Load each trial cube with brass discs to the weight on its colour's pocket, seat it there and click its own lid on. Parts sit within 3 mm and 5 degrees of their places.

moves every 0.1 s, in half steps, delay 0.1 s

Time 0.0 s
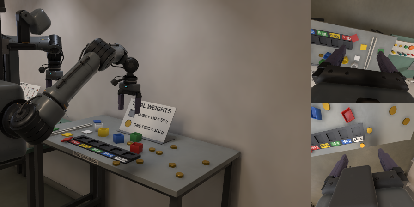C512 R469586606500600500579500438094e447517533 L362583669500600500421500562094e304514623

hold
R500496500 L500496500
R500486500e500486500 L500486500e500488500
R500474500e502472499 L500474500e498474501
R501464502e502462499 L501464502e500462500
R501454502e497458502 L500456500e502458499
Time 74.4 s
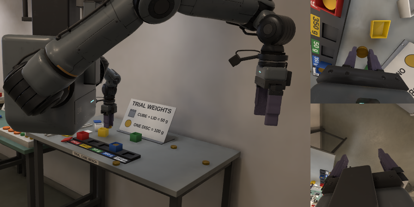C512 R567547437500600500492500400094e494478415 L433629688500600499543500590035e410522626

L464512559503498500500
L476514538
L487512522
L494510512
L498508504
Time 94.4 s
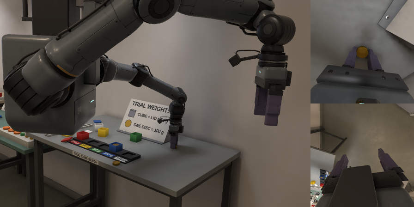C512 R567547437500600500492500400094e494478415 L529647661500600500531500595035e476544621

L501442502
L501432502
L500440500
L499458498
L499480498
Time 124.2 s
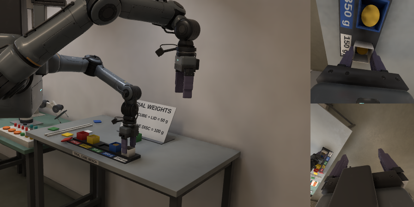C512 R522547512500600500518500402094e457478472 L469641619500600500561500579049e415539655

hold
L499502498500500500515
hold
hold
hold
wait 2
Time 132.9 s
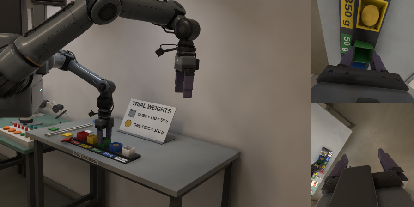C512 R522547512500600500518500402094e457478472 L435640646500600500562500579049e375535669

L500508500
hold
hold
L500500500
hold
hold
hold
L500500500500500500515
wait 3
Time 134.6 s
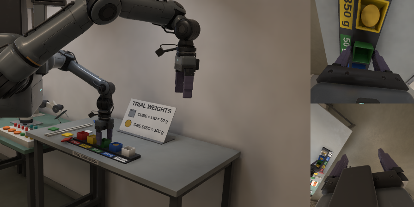C512 R522547512500600500518500402094e457478472 L434641646500600500562500579064e375535669

L483440507498492497500
L464436515494486495500
L435458523492480493500
L412486533493478490500
L400498537494478489500
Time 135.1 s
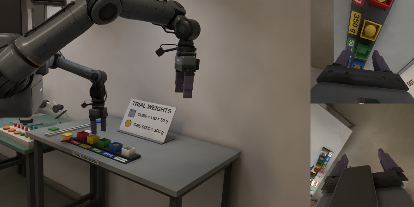C512 R522547512500600500518500402094e457478472 L424627650506600496552500586064e357534669

L400500539494480489500e359512447
L403500540494480489500
L401500538494478489500
L403500540494478489500e393498423
L403502540494478489500e410504422
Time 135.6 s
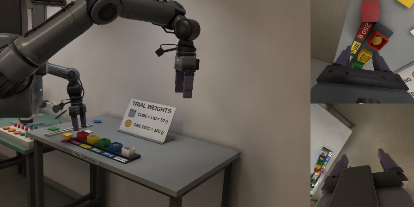C512 R522547512500600500518500402094e457478472 L397627661517598493533501594064e320535654

L416510535497480490500e428502429
Re498502501 L433520527498484491500e451504447
L457530517498488494500e473510467
L482536509499490496500e488512484
L495530504e496512495
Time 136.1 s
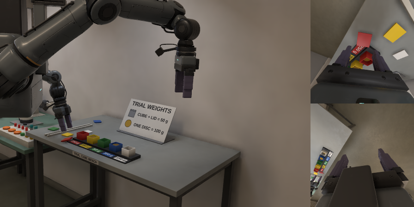C512 R522547512500600500518500402094e457478472 L379632669527596494518502598064e303536638

L500516503
L500508500500500500500
hold
hold
L501500502
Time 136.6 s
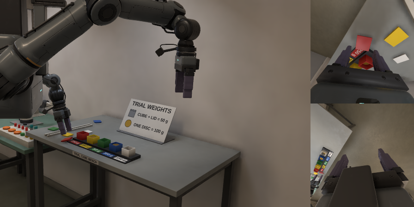C512 R522547512500600500518500402094e457478472 L378636669527596494517502599064e302538638

hold
hold
hold
L500518500
L500536503
L500540500
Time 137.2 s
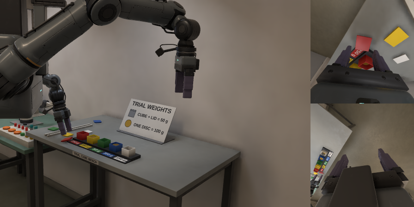C512 R522547512500600500518500402094e457478472 L378637669527596494517501599064e303539638

L500536500503500500500
L498526501e502514499
L500516500500500500500
hold
hold
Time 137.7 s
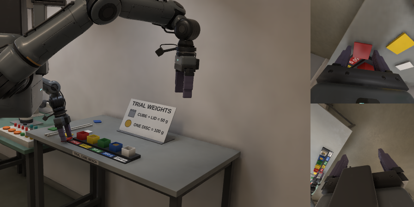C512 R522547512500600500518500402094e457478472 L378646669527596495517501599064e305542639

L500498500500500500460
L500500500500500500460
L500500500500500500460
hold
hold
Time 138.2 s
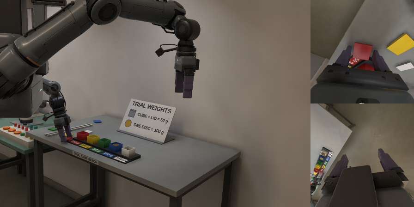C512 R522547512500600500518500402094e457478472 L378646669527596495517501599056e305542639

L500500500500500500460
L500500500500500500490
L500500500500500500490
L500500500500500500490
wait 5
L500478500
L503458500
L506448501502510506500
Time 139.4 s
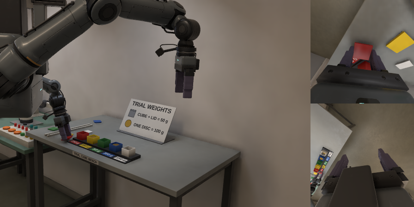C512 R522547512500600500518500402094e457478472 L379643669527596495517501599049e304541639

L514446502504522512500e518474524
L529450506505528516500
L542460506505532516500
L553476508506532518500
L560492510507532517500
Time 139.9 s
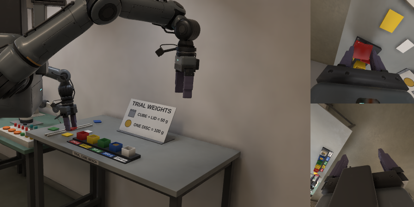C512 R522547512500600500518500402094e457478472 L386630670514599494539500592049e311534647

L557500510508530514500
L547504510507526512500
L535510507507520510500
L525512504506514505500
L512512503502506503500
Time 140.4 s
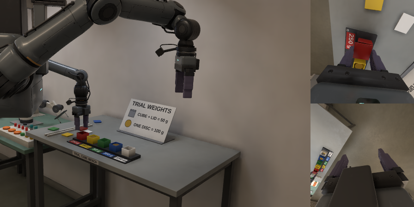C512 R522547512500600500518500402094e457478472 L399631672501600499560500580049e331532661

L504512502501502502500
L501508502
hold
L500500500
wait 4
L500504500
L498508501
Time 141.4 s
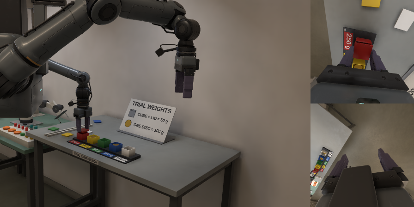C512 R522547512500600500518500402094e457478472 L400633673500600500562500579049e335533662

L498510501
L500510500
L500510500e506508501
L500510500
L500510500
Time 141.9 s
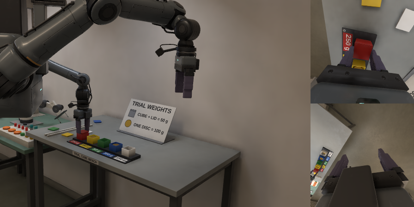C512 R522547512500600500518500402094e457478472 L400636673500600500562500579049e336533663

L500512500
L500512500
hold
hold
L500506500
L500500500500500497515
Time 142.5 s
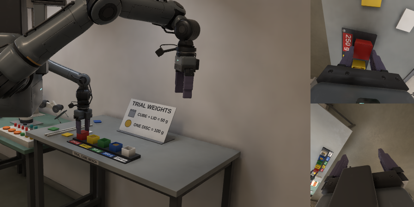C512 R522547512500600500518500402094e457478472 L400636673499600500562501579049e336533663

hold
hold
L502500499500500500500
hold
hold
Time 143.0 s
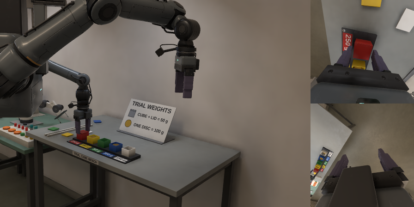C512 R522547512500600500518500402094e457478472 L400636673500600500562500579064e336533663

hold
hold
L492486506
L481474514500498500500
L460478530500494500500
L442490543500492500500
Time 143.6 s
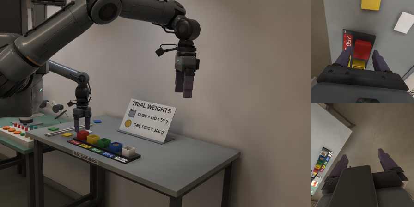C512 R522547512500600500518500402094e457478472 L398633675500600500561500579064e333533662

L428496554500492500500e455500476
L423500557500492500500e458502477
L429504552500492500500e469498481
L441508544500494500500e479496485
L457516532500496500500
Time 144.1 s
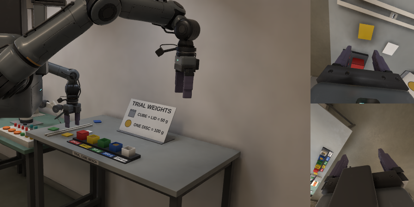C512 R522547512500600500518500402094e457478472 L380632688500600500555500584064e322532656

L469518523500496500500
L482516513
L494512505
L500508500
hold
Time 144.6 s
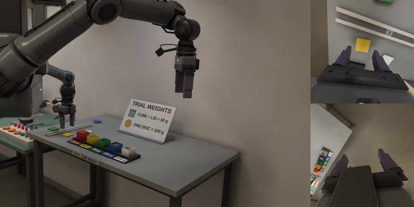C512 R522547512500600500518500402094e457478472 L372636694500600499553500585064e321532655

L500500500
hold
hold
hold
L500520500
L501540502
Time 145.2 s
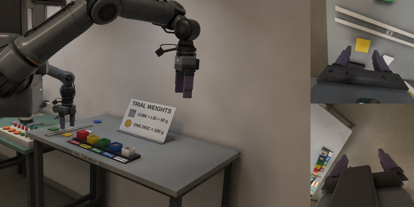C512 R522547512500600500518500402094e457478472 L372637694500600500552500585064e321532655

L501546502
L501540502
L498528501e509510506
L500516500e504508502
L500508500e500506500
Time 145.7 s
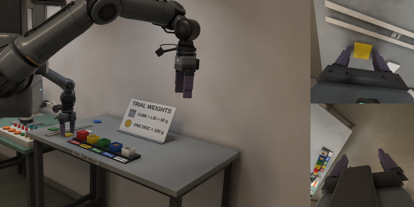C512 R522547512500600500518500402094e457478472 L372647694500600499552501585064e325534658

hold
hold
L500498500500500500460
L500500500500500500460
L500500500500500500460
hold
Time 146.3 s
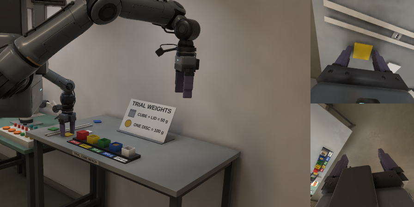C512 R522547512500600500518500402094e457478472 L372648694500600499552500585064e325535657

hold
L500500500500500500460
L500500500500500500490
L500500500500500500490
L500500500500500500490
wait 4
L500482500
L503460498
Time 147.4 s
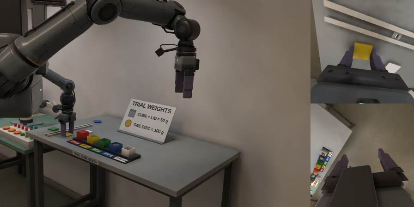C512 R522547512500600500518500402094e457478472 L372647694500600499553500585049e325535657

L513444490
L526436481500502500500
L544440465500504500500
L560452453500506500500
L572468446
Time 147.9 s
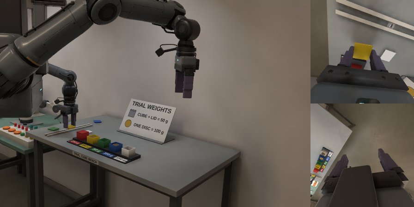C512 R522547512500600500518500402094e457478472 L378633690500600500554500584049e322531655

L577484443498504501500
L576494441498506501500
L576498441500506500500
L576500441500506500500
L574504442
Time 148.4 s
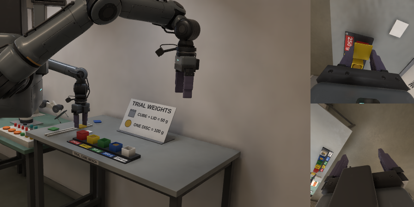C512 R522547512500600500518500402094e457478472 L398628674500600500558500582049e332531661

L569508449499504498500
L558510454499504498500
L542514466500504500500
L531516477
L516514488
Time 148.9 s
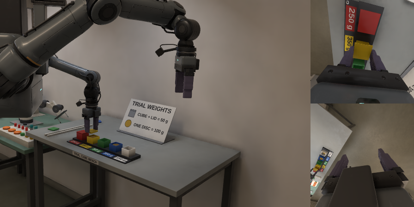C512 R522547512500600500518500402094e457478472 L415630661500600500561500579049e349533667

L506510495
L502506499
hold
hold
hold
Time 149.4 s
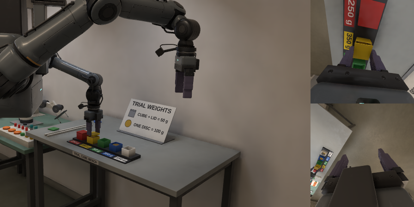C512 R522547512500600500518500402094e457478472 L417633659500600500561500579049e352533668

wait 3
L498506501
L497510502
L498510501
L500510500
L500510500
L500510500
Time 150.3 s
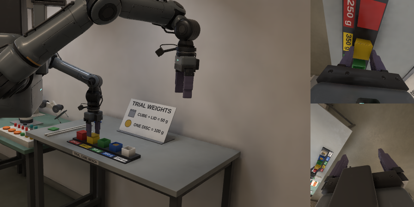C512 R522547512500600500518500402094e457478472 L417635659500600500561500579049e352533668

L500512500
L500514500
L500514500
hold
hold
L498508501
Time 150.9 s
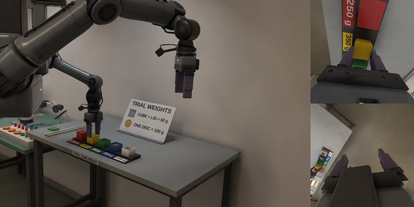C512 R522547512500600500518500402094e457478472 L417636659500600500561500579049e353533668

L498502501500500500515
hold
L500502500
L500500500
hold
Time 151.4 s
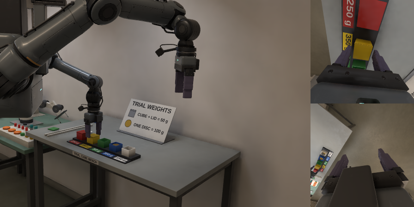C512 R522547512500600500518500402094e457478472 L417636659500600500562501579064e353533668

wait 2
L492486506
L479476515500498500500
L458480534
L440488550500496500500
L425494560500494500500e429492478
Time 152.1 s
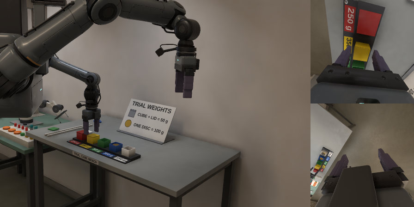C512 R522547512500600500518500402094e457478472 L413632663500600500561500579064e346532666

L420496564500494500500e429496475
L417498566500496500500e435496473
L417500566500496500500
L417502566500494500500
L419500565503494500500
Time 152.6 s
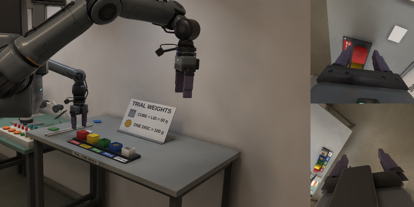C512 R522547512500600500518500402094e457478472 L391631681500600499557501582064e329530659

L419500565503494500500
L419500565500494500500e476494485
L417500566500494500500e480500487
L419500565500494500500e490498493
L417502566501494502500e496496498
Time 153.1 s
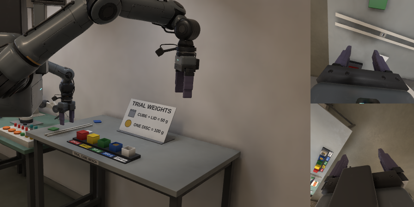C512 R522547512500600500518500402094e457478472 L368631700500600500552500585064e321528655

L420502567501496502500e502498503
L428506558500496500500
L437510549500496500500
L451514538501496502500
L469516528
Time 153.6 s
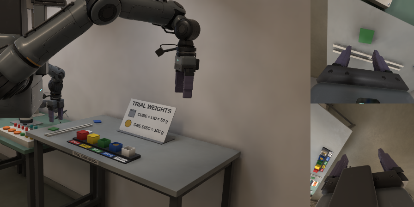C512 R522547512500600500518500402094e457478472 L347633716500600499548501588064e323528656

L484514515
L494512505
L498508501
L500504500
hold
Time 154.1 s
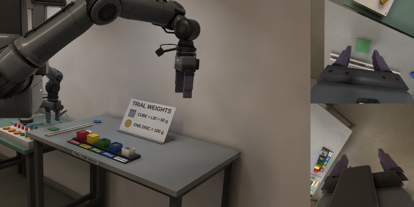C512 R522547512500600500518500402094e457478472 L343636720500600500547500588064e326529658

hold
hold
L501520502
L501540502
L503546500
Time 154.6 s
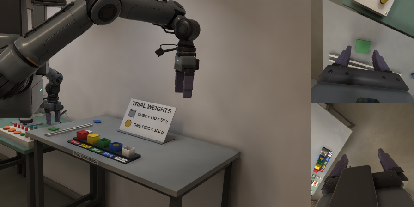C512 R522547512500600500518500402094e457478472 L343639720500600500547500588064e327530658

L500540500
L500528500
L500516500
hold
L500502500
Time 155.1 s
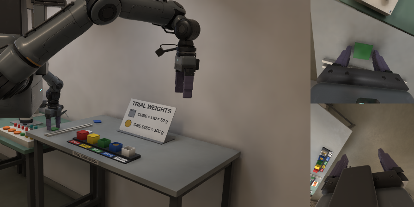C512 R522547512500600500518500402094e457478472 L343647720500600500547500588064e331534660

L500500500500500500460
L500500500500500500460
L500500500500500500460
L500500500500500500460
L500500500500500500490
L500500500500500500490
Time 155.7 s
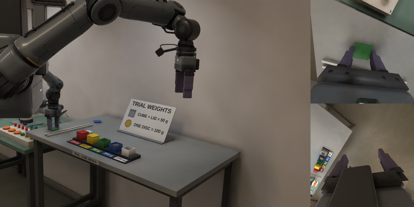C512 R522547512500600500518500402094e457478472 L343647720500600500547500588049e331534660

L500500500500500500490
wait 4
L500482500
L503460498
L512440489
L528432477499502498500e462478479
L549440462499504498500e463480477
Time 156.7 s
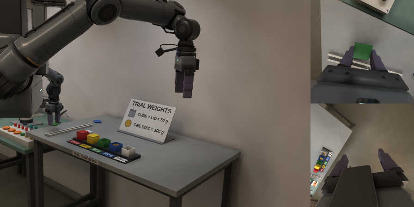C512 R522547512500600500518500402094e457478472 L345637719500600500547500588049e327530658

L565454447500504500500e473486480
L575470440498504501500
L580484436497504500500
L581494435499504498500
L581498435500504500500
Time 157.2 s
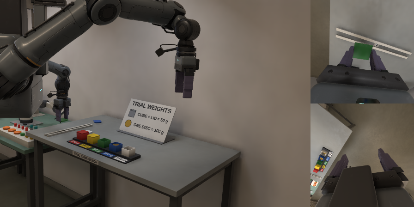C512 R522547512500600500518500402094e457478472 L364628703500600500551500586049e320527654

L580500436500504500500
L581502438499504498500e524512515
L581500438499504498500e527514517
L581500435500504500500e533514521
L578500435500504500500
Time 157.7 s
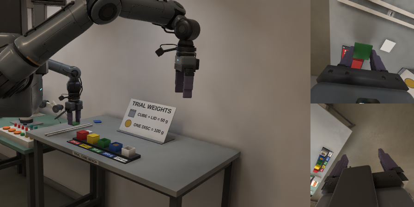C512 R522547512500600500518500402094e457478472 L386628685500600500554500584049e324528657

L580500436497504500500
L578500437498506501500
L580500436500506500500
L580500436
L581500438499504498500
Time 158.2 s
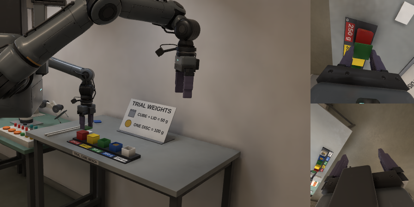C512 R522547512500600500518500402094e457478472 L408628667500600500558500582049e339531664

L581502438
L578504437500504500500
L572506442500504500500
L560510450500504500500
L545514464
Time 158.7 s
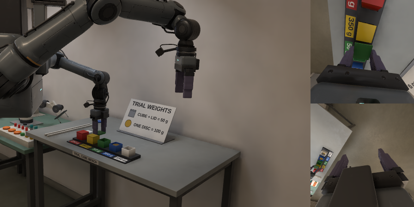C512 R522547512500600500518500402094e457478472 L429629651500600500561500580049e361534669

L531516475500502500500
L518514487
L506512495
hold
hold
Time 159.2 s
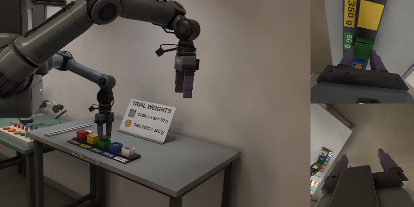C512 R522547512500600500518500402094e457478472 L435633646500600500562500579049e372536669

hold
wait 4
L501506502
L501510502
L500512500
L500510500
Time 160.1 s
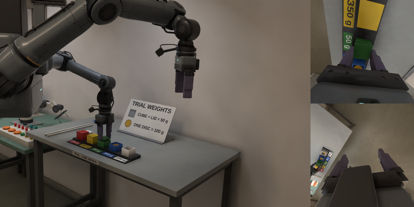C512 R522547512500600500518500402094e457478472 L435634646500600500562500579049e372536669

L500510500
L500510500
L500512500
L500514500
L500514500
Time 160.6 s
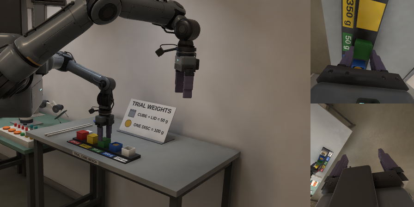C512 R522547512500600500518500402094e457478472 L435636646500600500562500579049e373537669

hold
hold
L499508498
L499502498500500500515
hold
L500502500
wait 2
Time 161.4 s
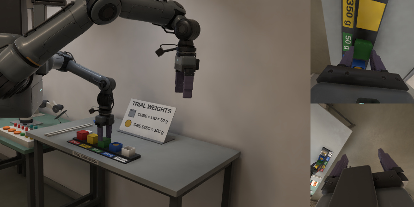C512 R522547512500600500518500402094e457478472 L435636646499600500561500579053e373537669

hold
hold
hold
L498482501
L495466506
L482474533
